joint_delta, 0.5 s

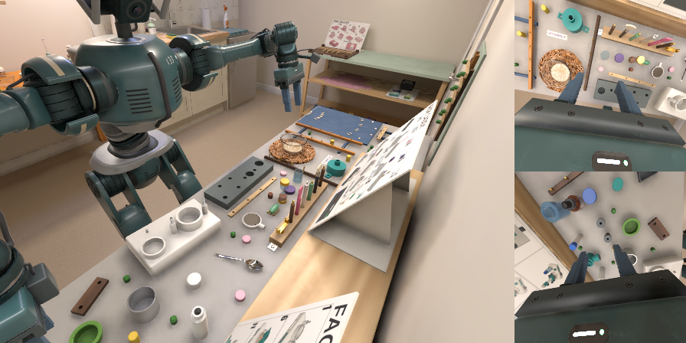R joints 98 76 -92 88 -89 91 -65, 458 -482 196, 8 1 -100, -97 23 -8, 47. L joints 108 73 -86 122 -86 95 -130, 406 304 275, 27 0 -96, 1 -100 0, 60. Torso joints 364. Base. Camera 770 -457 605, -44 68 -59, 82 57 4

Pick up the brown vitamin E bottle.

R444414499218499490802500 B500500500
